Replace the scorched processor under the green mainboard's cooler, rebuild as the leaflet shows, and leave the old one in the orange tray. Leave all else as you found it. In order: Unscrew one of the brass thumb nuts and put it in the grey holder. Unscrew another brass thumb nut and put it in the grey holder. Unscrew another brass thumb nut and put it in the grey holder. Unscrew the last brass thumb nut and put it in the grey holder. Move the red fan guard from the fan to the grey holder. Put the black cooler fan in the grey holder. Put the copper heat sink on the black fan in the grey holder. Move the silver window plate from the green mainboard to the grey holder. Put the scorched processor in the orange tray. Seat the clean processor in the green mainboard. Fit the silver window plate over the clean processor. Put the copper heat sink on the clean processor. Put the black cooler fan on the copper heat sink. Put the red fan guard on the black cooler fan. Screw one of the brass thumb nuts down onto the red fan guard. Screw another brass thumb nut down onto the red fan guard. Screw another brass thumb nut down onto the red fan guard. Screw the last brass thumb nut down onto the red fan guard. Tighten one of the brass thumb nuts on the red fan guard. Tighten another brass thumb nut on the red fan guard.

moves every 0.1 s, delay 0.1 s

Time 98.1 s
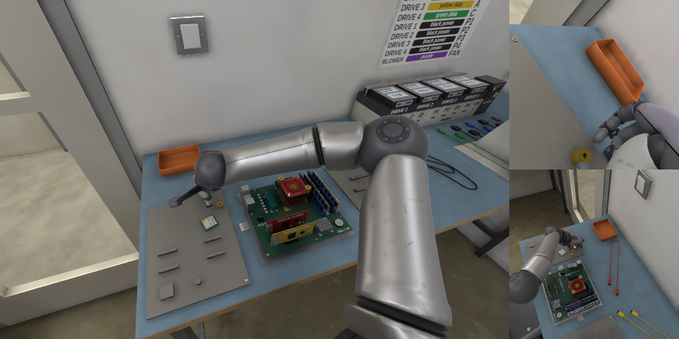C542 R470613351500600500459500591014t514521590i514559592m506537560r492534554e551546315 E470542

R514450498500529499500m500500501
R526458497500539499500
R540472497500551500500
R551485497500558500500
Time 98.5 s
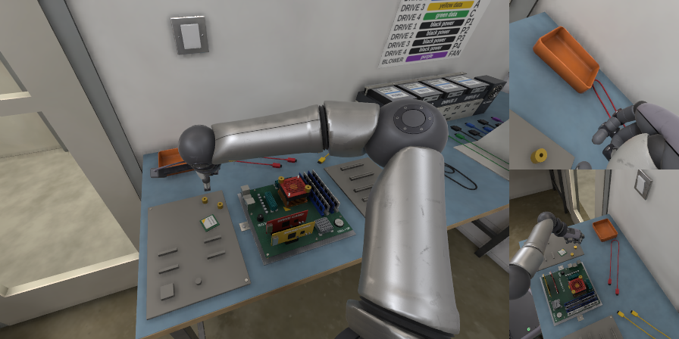C542 R476597351500600499496501600013t514521590i514557592m506537562r492534555e550538312 E470542

R558493497500563499500
R560496496500564499500
R561497496500564498500
R562498496500564498500e503490492
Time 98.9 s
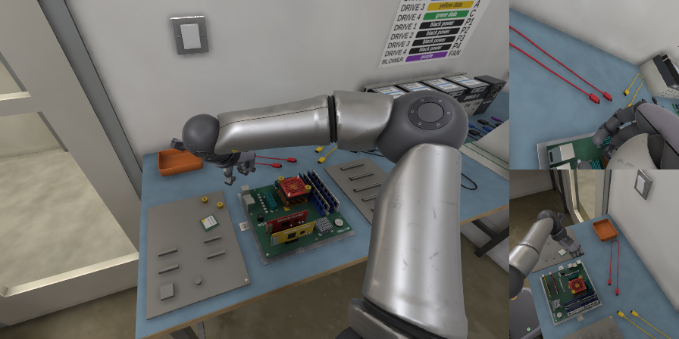C542 R496594350499600499566501575013t514521590i514557592m506537562r492534555e551534309 E470542

R562498496500564498500e502486488
R560497496500563498500e502485487
R550498496500559499500e498488490
R539499498500553499500e496492495
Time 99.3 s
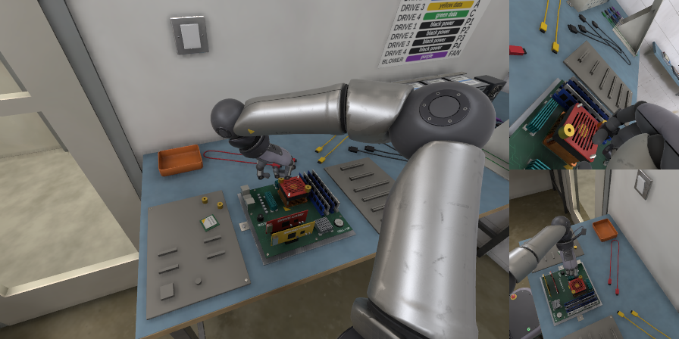C542 R518593349499600500600501508013t514521590i514557592m506537562r492534555e553530305 E470542

R525500499500548499500e489494499
R515501499500545499500e486497502
R508502499500545499500e487502505
R506502499500547499500
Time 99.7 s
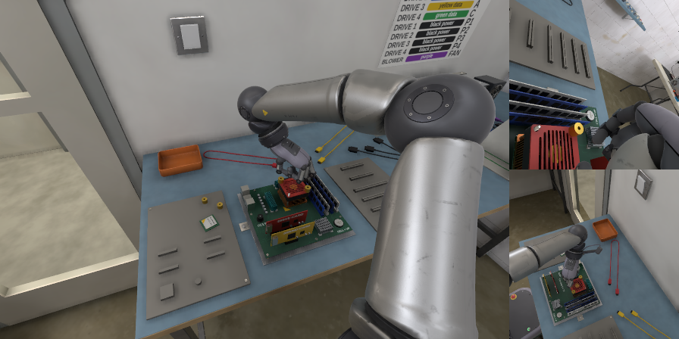C542 R527593348500600500587500450013t514521590i514557592m506537562r492534555e550528304 E470542

R506503499500553500500
R506503499500558500500
R507503499500562500500
R507503499500563500500e530514501
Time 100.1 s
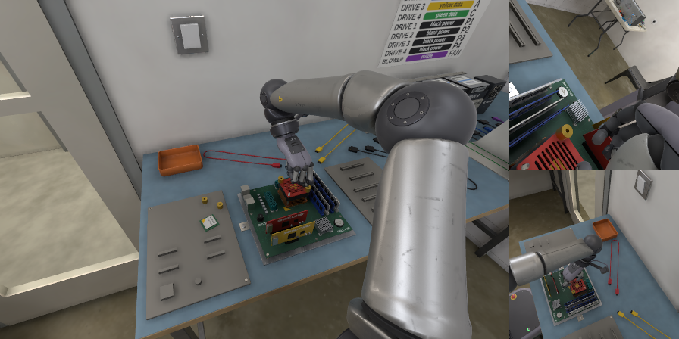C542 R529595348500600500537500407013t514521590i514557592m506537562r492534555e550531306 E470542

R507503498500563500500e547521496
R507503498500563500500e561531491
R507503498500564500500e568541484
R507502498500564500500e569550478
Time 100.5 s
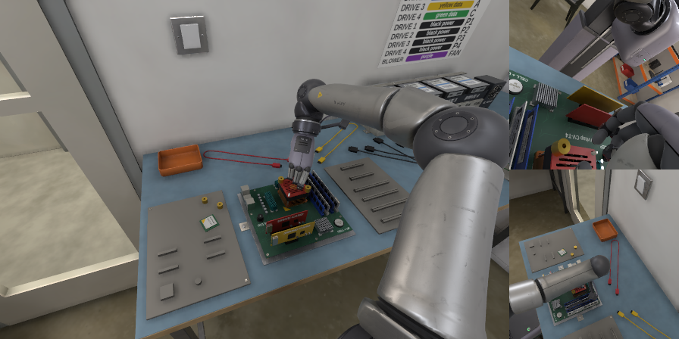C542 R532596348500600500461500408013t514521590i514557592m506537562r492534555e564538305 E470542

R506502498499561500500e564564475
R505502498499556500500e552573476
R503502499499545500500e535572482
R501501500500534500500
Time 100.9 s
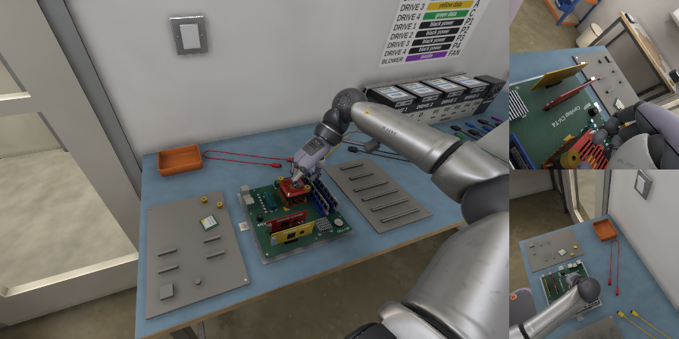C542 R534597348500600500409500458013t514521590i514557592m506537562r492534555e587558297 E470542

R502501500500526500500
R502501500500521500500
R501501499500519500500e505524492
R501501499500517500500
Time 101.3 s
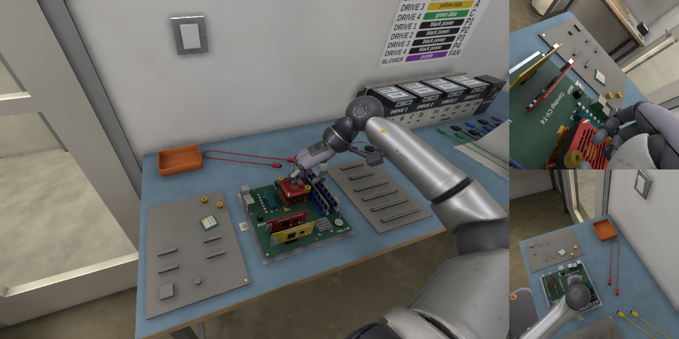C542 R535598348500600500401500489013t514521590i514557592m506537562r492534555e592576293 E470542

R501503499500515500500e504514492
R501506499500512500500
R501510499500508500500
R500513499e503505494
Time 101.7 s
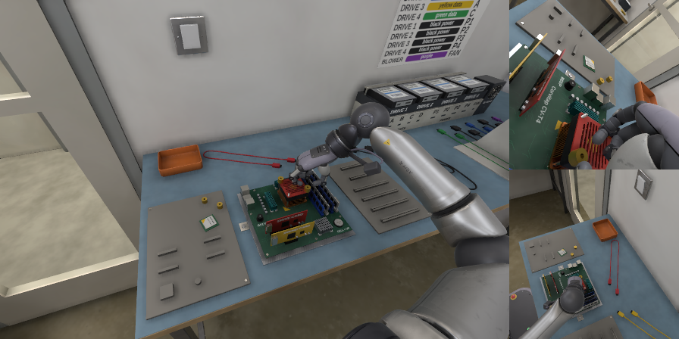C542 R535599348500600500400500507013t514521590i514557592m506537562r492534555e594582291 E470542

R499510499e503501495
R499505499e502499497
hold
hold
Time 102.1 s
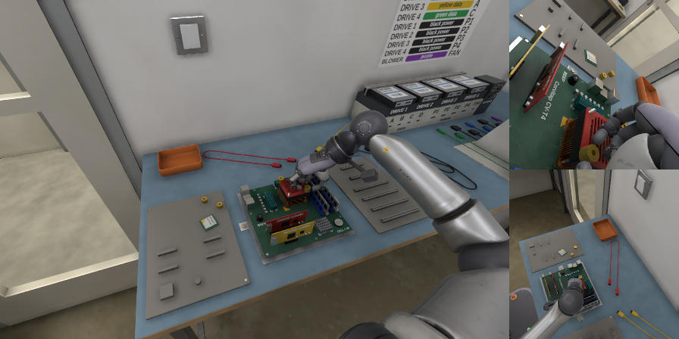C542 R535602348500600500400500509013t514521590i514557592m506537562r492534555e594583289 E470542

Rt500504500i500495500
hold
Ri500495500
Rt500502500i500495500
Rt500502500i501495500
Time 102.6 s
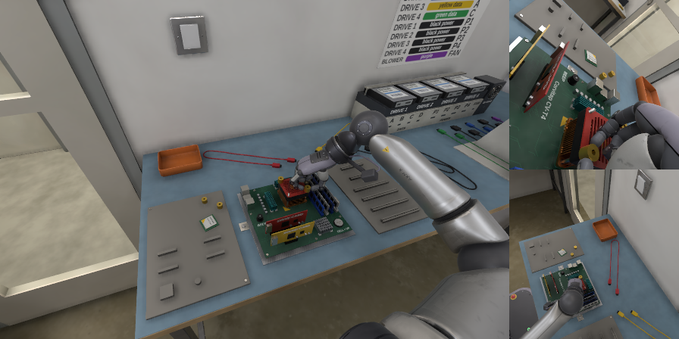C542 R535602348500600500400500509007t514525590i515553592m506537562r492534555e594583289 E470542

Rt500502500i501495500
Rt500499500i500499499
Rt501505497i501493496m500500499r500500499
Rt502512494i503488492m500500497r500500497
Rt502516491i504484489
R500499500500497500500t502515492m500500497
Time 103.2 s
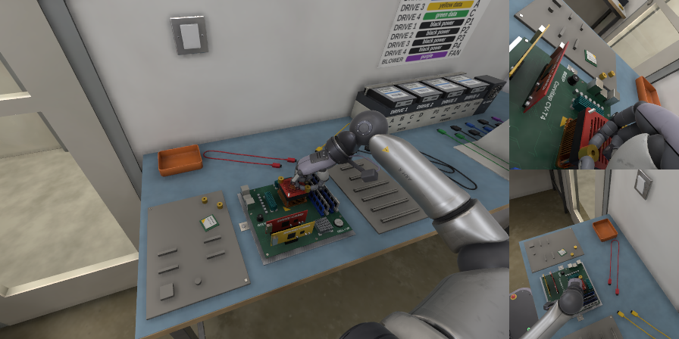C542 R535602348500600500400500509004t515527590i515549592m506537561r492534554e595583289 E470542

R500499500500492500500t502517491i504483489m500500497r500500498
R499499500500485500500r500500498
R499499499500480500500m500500497r500500498
R499500499500476500500t501516491r500500498
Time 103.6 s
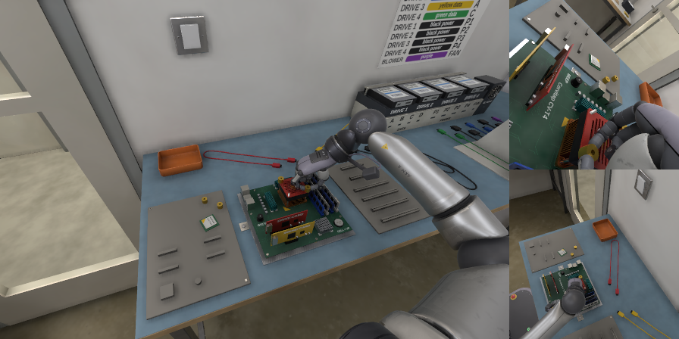C542 R535602348500600500400500500003t516527590i515549592m506537557r492534551e594581290 E470542

R499500499500472499500
R499500498500467499500m500500498r500501498
R499500498500462500500
R499500498500456500500
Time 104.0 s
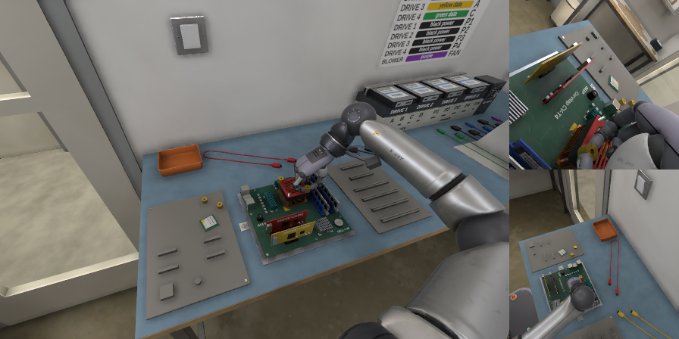C542 R535602348500600500405500468003t517527590i515549592m506537554r492534549e591572295 E470542

R499500498500450500500
R499500498500443500500t500516491m500501499r500501499
R500500498500436500500
R500500498500432500500e464483523
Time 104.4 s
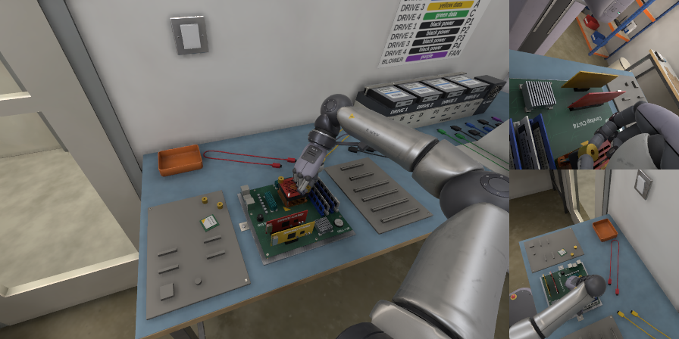C542 R535602347500600500440500420003t516527590i515549592m506537553r492535548e581559303 E470542

R500500498500430500500e468482516
R500500498500429500500e472477509
R501500498500429500500e478474503
R501500499500429500500
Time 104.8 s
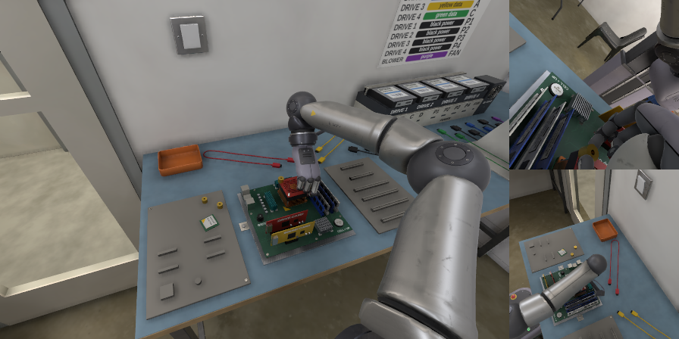C542 R535602347500600500520500402004t515527590i515549592m506538553r492536547e569551310 E470542

R501500499500429500500
R502500499500429500500
R502500500500430500500
R501500500500430500500
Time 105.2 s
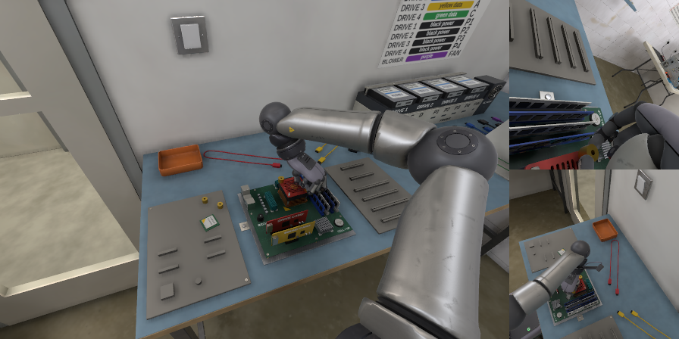C542 R536602347500600500588500453004t515527590i515549592m506538552r492536547e569546308 E470542

R501500500500430500500
R501500501500429500500
R500500501500429500500e547556475
R498500501500429500500
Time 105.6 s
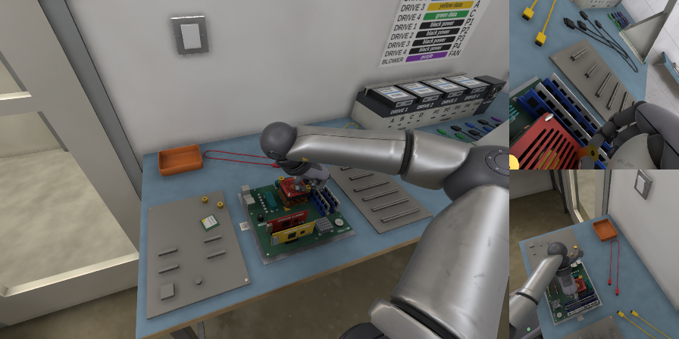C542 R537602347500600500593500537004t514527590i515549592m506538552r492536547e580551302 E470542

R498500501500429501500e536592469
R498500501500429501500e527581463
R500500501500430500500
R500500500501434499500
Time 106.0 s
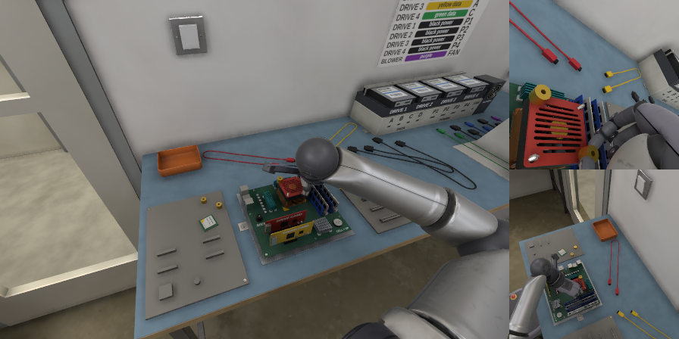C542 R535602347499600499530501595004t514527590i515549592m506538552r492536547e593579291 E470542

R500500500501441500500
R499500500501453501500
R499500500500466502500
R499500500500479501500
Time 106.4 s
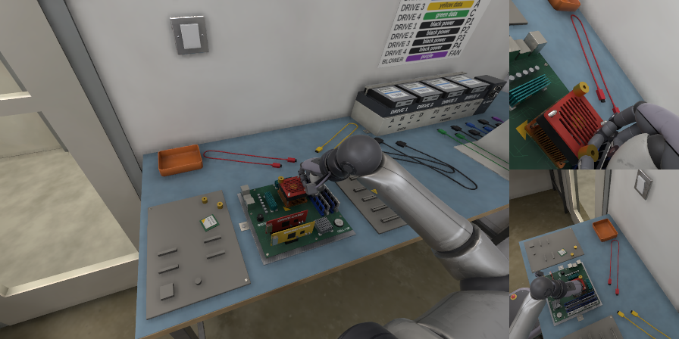C542 R536602348501600500458501591004t515527590i515549592m506538552r492536547e596591282 E470542

R500500500499489501500
hold
hold
hold
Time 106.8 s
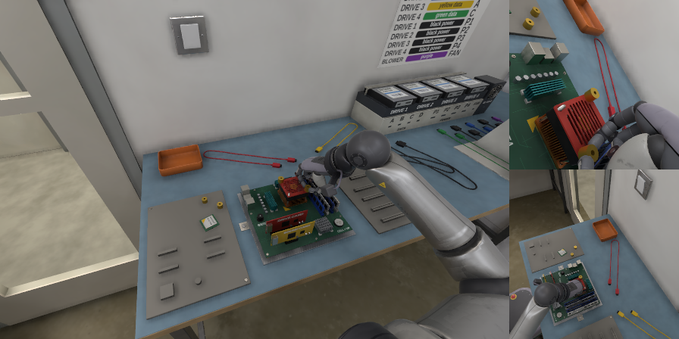C542 R536602348500600500441500581004t515527590i515549592m506538552r492536547e596592282 E470542

R500499500500501500500t501513493i503486491
R500499500500503500500t500504498i501495497
R500499500500510500500t500499500i500501500
R500499499500519500500t500498500i500502500
R500499499500532500500t500496500i500504500
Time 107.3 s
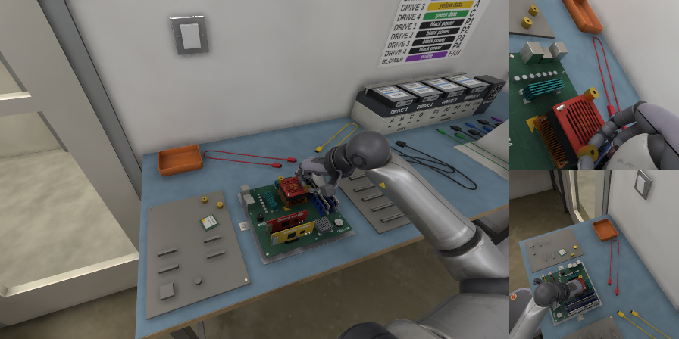C542 R536602348501600500444500583004t515526590i515549592m506538552r492536547e596592282 E470542

R500499499500544500500t499496500i499504500
R500499498500556500500i499506499m500499504r500499504
R499499498500564500500t499500500i499504499m500498506
R499499499501568500500t500501500m500499507r500499505
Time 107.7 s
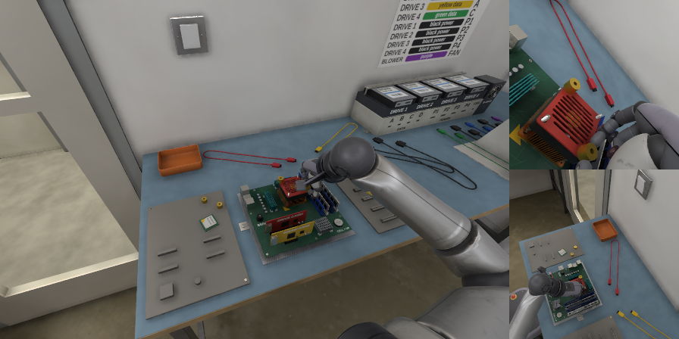C542 R536602348501600499490501599011t514522590i514554592m506538553r492535548e596587285 E470542

R499499499501570500500i500499500m499500505r500499504
R499499499501571500500i500499500m499500504r500499504
R498499498501571499500e460439534
R497499498501571499500e454437527
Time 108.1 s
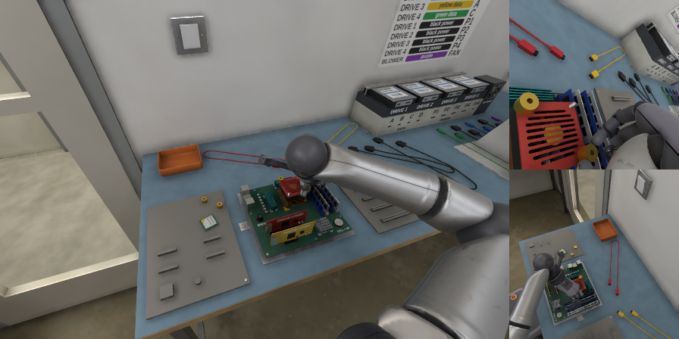C542 R537602347500600499568501573011t514523590i514556591m505536561r492534554e589567297 E470542

R498498498500571499500e451436518
R499498498501571499500e449439509
R499498499501571499500e447445504
R498498499501571499500e447455501
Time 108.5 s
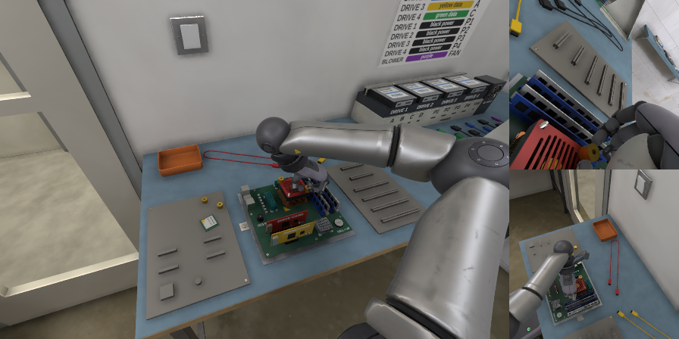C542 R536603346500600499600500495010t514523590i514556591m505536562r492534555e572545305 E470542

R497497500501571500500e460475503
R497498500501571500500
R498499500501570500500
R498499500500570500500
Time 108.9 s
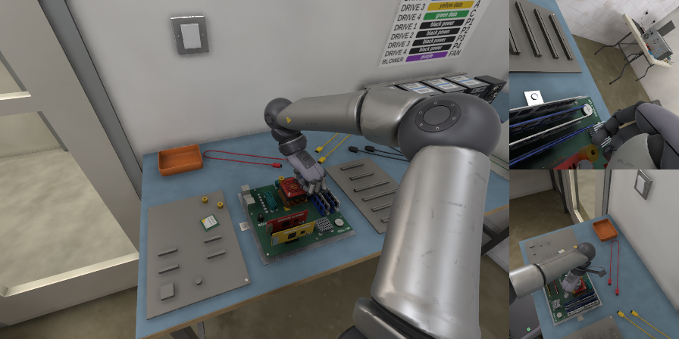C542 R536602347501600500559500420010t514523590i514556591m505536562r492534555e558534306 E470542

R498499500500570500500e527514497
R499499500500570501500e545523491
R500499500500570501500e562538483
R500500500500570500500e570555475
